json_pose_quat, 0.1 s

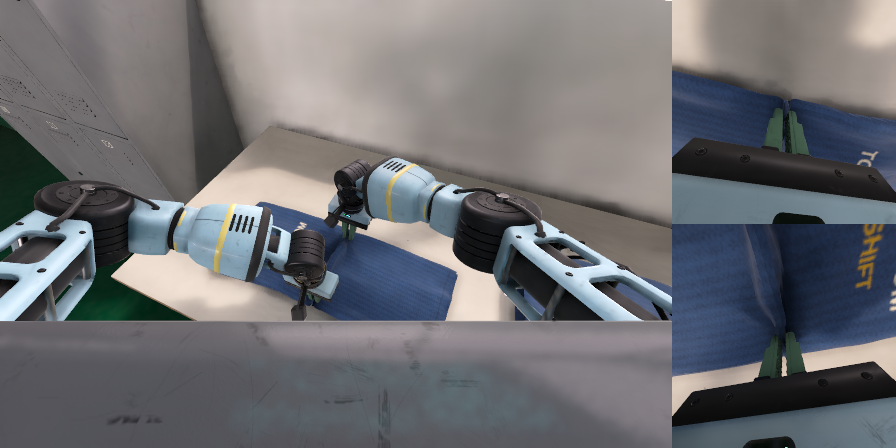R 531 -37 819, -5 2 -100, 42 91 0, 8. L 347 51 819, 4 -2 -100, 40 92 0, 6. Base. Head 0 52. Camera 92 0 1432, 62 0 -79, 0 -100 0
{"right": {"position": [0.531, -0.037, 0.819], "rotation": [0.025, -0.214, -0.977, -0.007], "gripper": 0.008}, "left": {"position": [0.347, 0.051, 0.819], "rotation": [0.023, 0.205, 0.978, -0.007], "gripper": 0.006}, "base": [0.000, 0.000, 0.000], "head": [0.000, 0.908]}

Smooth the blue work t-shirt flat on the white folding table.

{"right": {"position": [0.532, -0.038, 0.829], "rotation": [0.024, -0.214, -0.977, -0.006]}, "left": {"position": [0.348, 0.050, 0.828], "rotation": [0.020, 0.202, 0.979, -0.004], "gripper": 0.007}}
